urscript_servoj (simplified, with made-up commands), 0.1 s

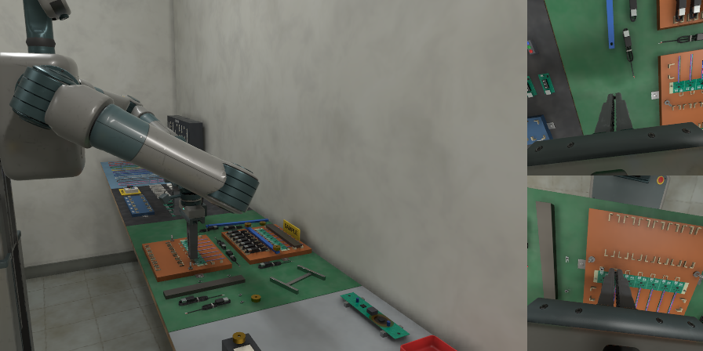R joints 62 20 -97 115 -121 87 -84, 420 -18 38, 0 0 -100, -3 100 0, 5. L joints 74 60 -105 125 -114 72 72, 438 309 76, 0 0 -100, 3 -100 0, 5. Torso joints 815. Base. Camera 153 -1203 565, 38 90 -22, 92 -39 1
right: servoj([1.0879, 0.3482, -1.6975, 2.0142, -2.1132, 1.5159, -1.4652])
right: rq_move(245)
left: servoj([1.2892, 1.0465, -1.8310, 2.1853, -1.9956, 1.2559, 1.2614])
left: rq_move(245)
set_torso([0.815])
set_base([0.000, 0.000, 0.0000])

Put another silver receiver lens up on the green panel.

right: servoj([1.0854, 0.3482, -1.6997, 2.0065, -2.1116, 1.5102, -1.4753])
right: rq_move(255)
left: servoj([1.2890, 1.0465, -1.8308, 2.1851, -1.9954, 1.2557, 1.2606])
left: rq_move(255)
set_base([0.000, 0.000, -0.0001])
